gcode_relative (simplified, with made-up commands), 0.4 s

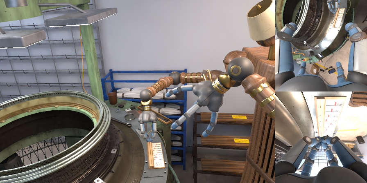R 696 -142 114, 6 46 -88, -59 73 34, 4, tips 0 -11 180, 11 1 180, 0 13 180, -11 0 180. L 602 256 510, 48 -43 -76, -70 -71 -4, 195, tips 0 110 179, 110 0 179, 0 -110 179, -110 0 179. Camera 906 1032 996, -12 -90 -41, -98 17 -7

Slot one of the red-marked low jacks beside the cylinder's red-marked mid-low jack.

T1 G91 G1 X0.3 Y-0.1 Z38.5 A0.2 B-0.1 C-0.8 S0.0
